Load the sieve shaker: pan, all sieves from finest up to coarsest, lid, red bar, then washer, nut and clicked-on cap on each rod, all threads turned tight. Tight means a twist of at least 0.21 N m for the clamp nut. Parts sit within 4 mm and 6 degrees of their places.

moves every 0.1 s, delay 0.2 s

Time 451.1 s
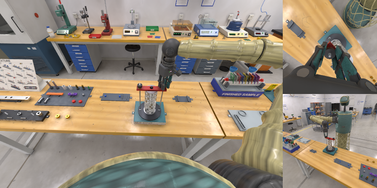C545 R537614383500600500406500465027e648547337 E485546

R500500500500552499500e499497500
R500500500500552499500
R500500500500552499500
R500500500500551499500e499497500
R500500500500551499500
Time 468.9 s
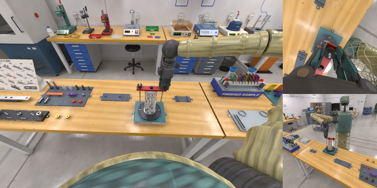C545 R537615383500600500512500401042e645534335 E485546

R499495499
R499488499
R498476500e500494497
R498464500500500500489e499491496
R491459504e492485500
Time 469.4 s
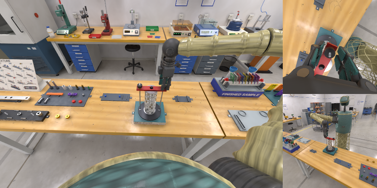C545 R537611383500600500510500401043e645533334 E485546

R483461509500501500500e483479506
R471473515e472478516
R461487521499501499500e462479525
R455503523500502499500e456484531
R455514524500502500500e456491531
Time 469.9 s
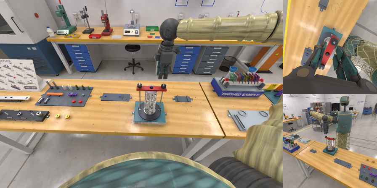C545 R528593388500600500509500400032e634523340 E485546

R458524522e457498530
R462531520501501501500e462504527
R464536519501502501500e463508526
R466539518e464511525
R467541517501501500500e464513524
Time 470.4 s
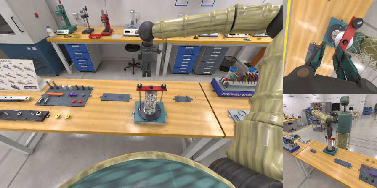C545 R505604400500600500506500400032e611522356 E485546

R468541517501502500500e464516523
R468542517e464518522
R468542517501501501500e464520521
R468542517501501501500e464520519
R468542517501502501500e462523518
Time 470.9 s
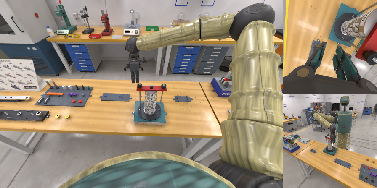C545 R488625409501600499503499400032e591530368 E485546

R468541517e462525517
R468541517501501500500e462526515
R468541517501502501500e462526513
R468542517e461530512
R468541518501501500500e461531510
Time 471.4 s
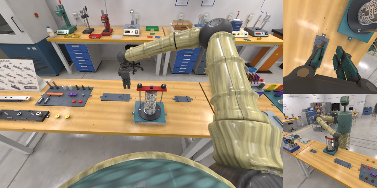C545 R470647419501600499501499400032e570543377 E485546

R469542517501501500500e461532508
R473540515e465532506
R479538512501501501500e472530504
R487530508e481521502
R494522504e490514501
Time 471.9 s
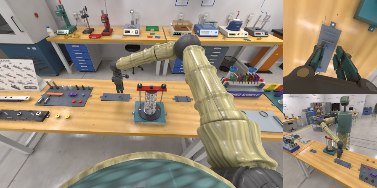C545 R454668427501600499499499400032e550560381 E485546

R498512501e496509501
hold
hold
hold
hold
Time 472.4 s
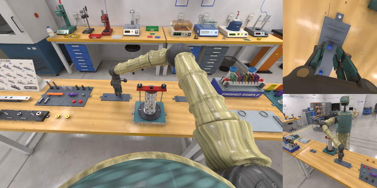C545 R451677429500600500498500400032e547564381 E485546

hold
R500506500500501500494
R500512500
R500515500
R501514500
R501512499
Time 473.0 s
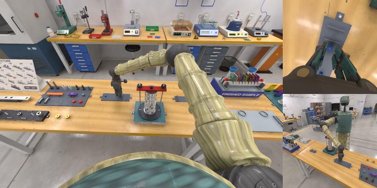C545 R451680429500600500497500400026e546566381 E485546

R500510499
R499506500
Re501504500
R499502499500499500474
hold
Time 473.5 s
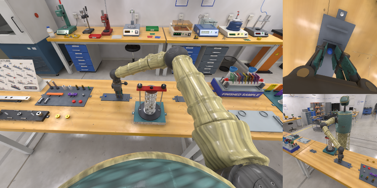C545 R452684429500600500497500400026e545569381 E485546

hold
hold
R500502500
hold
hold
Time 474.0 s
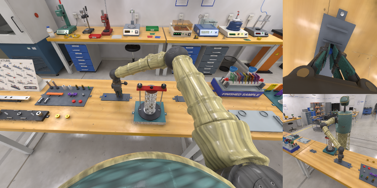C545 R451684429500600500498500400011e545568381 E485546

R500495500
R501487499
R504473496500499500500e511484500
R508463491500498500500e519476499
R514457488500496500500e524470498
R517455484499495500500e527467496
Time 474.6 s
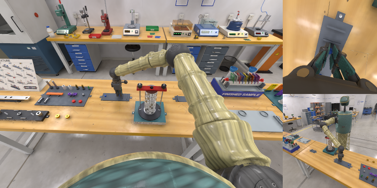C545 R453677428500600501499501400011e550562381 E485546

R520454482499494500500e531467494
R521453481499494499500e532467492
R521453480499493499500e531469491
R520454480499493500500e531471490
R521455480499494500500e532474489
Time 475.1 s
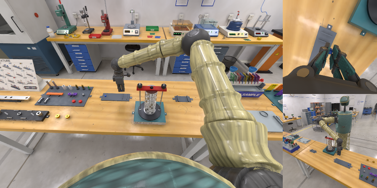C545 R463652419500600501509501400011e566544377 E485546

R522455480499494499500e531473487
R522455480499493499500e530474486
R520454480499493499500e529476485
R520454480499494499500e529477484
R521455480499494500500e529478483
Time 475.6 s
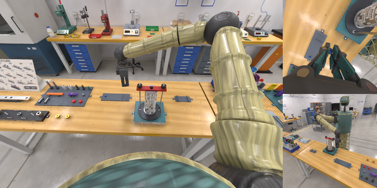C545 R474628408500600501521501402011e583530370 E485546

R523456479499493500500e531481482
R525458477499493499500e532484482
R527464474500493499500e534487481
R529472472499493500500e535490480
R529484473499494500500e533496482
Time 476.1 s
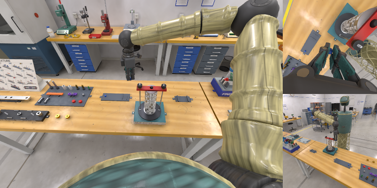C545 R486605396500600501533501406011e600520360 E485546

R525495477499495499500e527502487
R516504485
R508507492499498499500
R503505496
R501502498500500500500
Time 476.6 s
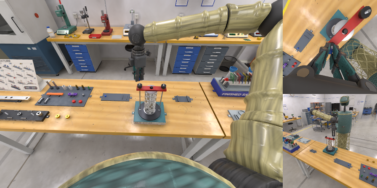C545 R499601385500600500541500409011e612520354 E485546

hold
hold
R499503500
R499506500
R499507500
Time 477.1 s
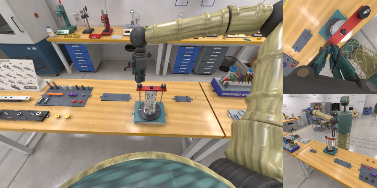C545 R499602384500600500541500409011e613520354 E485546

R500506500
R500506500
R499506500
R499507500
R500507500
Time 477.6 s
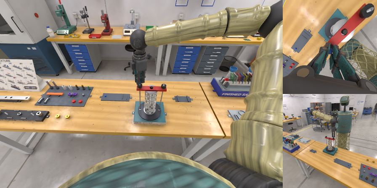C545 R499605384500600500541500409011e612521355 E485546

R500508499
R500512500e500507503
R500515500e500509504
R500517500
R500518500
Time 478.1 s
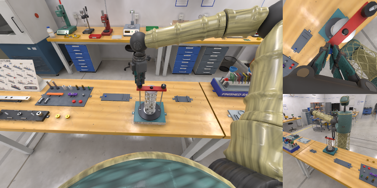C545 R499607385500600501541501409011e612522356 E485546

hold
hold
R500513500
R500508500
R500503500
R500499500
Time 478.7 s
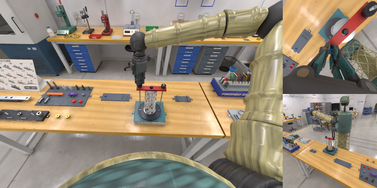C545 R499606385500600501541501409011e612522355 E485546

R500498500
hold
hold
R500498500500500500515
hold
hold
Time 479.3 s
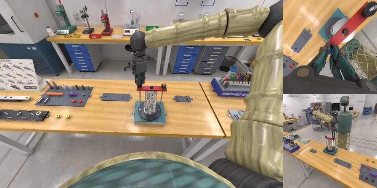C545 R499606384500600500541500409011e613521355 E485546

hold
R499497500
R499490500e501499499
R497480501500500500506e500495498
R492472504500501500500e494490498
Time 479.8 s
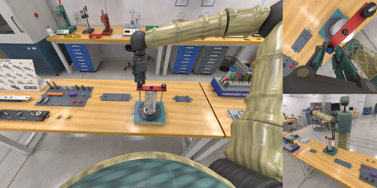C545 R499605384500600500541500409026e613521354 E485546

R483473509500502499500e484487502
R473482514500503499500e473489509
R465497519500504500500e464494515
R461514522500505500500e459501519
R461526522500506500500e456508521
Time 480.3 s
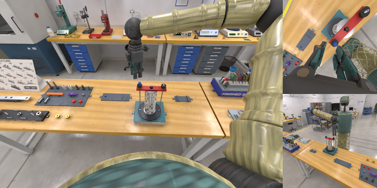C545 R491594389500600500538500408032e602516357 E485546

R462534521500506500500e458513521
R464538520501506501500e461515519
R466541519501506501500e462517518
R467541519501506500500e461519517
R467540519501505500500e461520515
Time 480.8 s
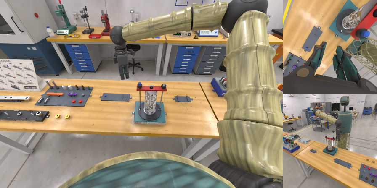C545 R471609401500600499528499404032e580522368 E485546

R466540519501505501500e461523514
R466540519501506501500e461525513
R467540519501506501500e461525511
R467541518501506501500e460527510
R466541518501506500500e460530508
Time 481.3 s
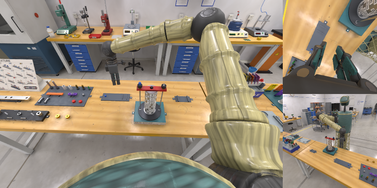C545 R453630411500600499518499402032e558535375 E485546

R466541519501505500500e459531506
R466540519501505501500e459532504
R467540519501506501500e459533502
R467541519501506500500e460536499
R467541519501506500500e458538497
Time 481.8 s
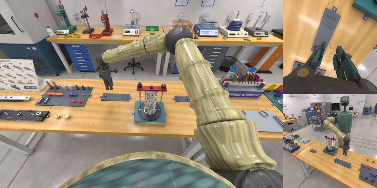C545 R435651421500600499508499400032e535552378 E485546

R470540517501505501500e462536495
R476538513502504501500e467534495
R484532509e477528495
R492523505501501500500
R497515502
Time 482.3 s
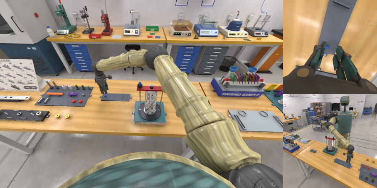C545 R420672430500600499498499400032e516571376 E485546

R499505501
hold
hold
hold
hold
